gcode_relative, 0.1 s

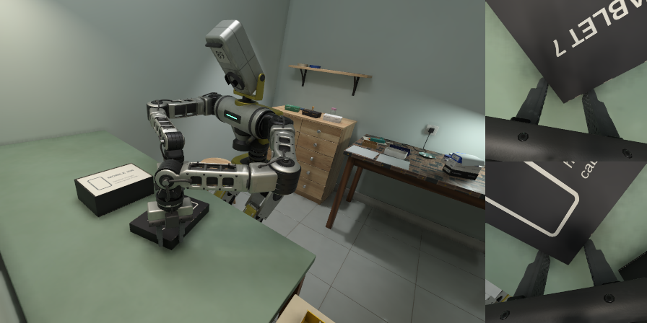R 401 69 31, 0 0 -100, 96 -28 0, 44. L 506 281 31, 0 0 -100, -96 28 0, 44. Base. Camera 708 770 526, -61 -68 -41, -77 62 11

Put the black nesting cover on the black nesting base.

T1 G91 G1 X0.4 Y0.3 Z4.0 A0.0 B0.0 C0.0 S44.3
T2 G91 G1 X0.0 Y0.0 Z4.0 A0.0 B0.0 C0.0 S44.2
